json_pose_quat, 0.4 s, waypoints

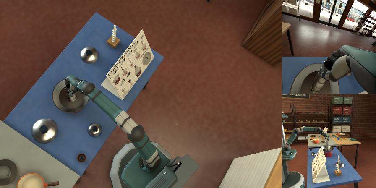R 738 46 307, 16 34 -93, 91 -42 1, 28, tips 16 22 125, 21 65 125, 3 66 126. Base. Camera 178 352 2131, 11 -30 -95, -73 -67 13
{"arm": {"position": [0.738, 0.046, 0.307], "rotation": [0.099, -0.827, -0.529, -0.162], "gripper": 0.028, "thumb": [0.016, 0.022, 0.125], "index": [0.021, 0.065, 0.125], "middle": [0.003, 0.066, 0.126]}, "base": [0.000, 0.000, 0.000]}

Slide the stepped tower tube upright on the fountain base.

{"arm": {"position": [0.737, 0.047, 0.305], "rotation": [0.099, -0.828, -0.528, -0.161], "gripper": 0.015, "thumb": [0.016, 0.024, 0.124], "middle": [0.004, 0.065, 0.125]}}
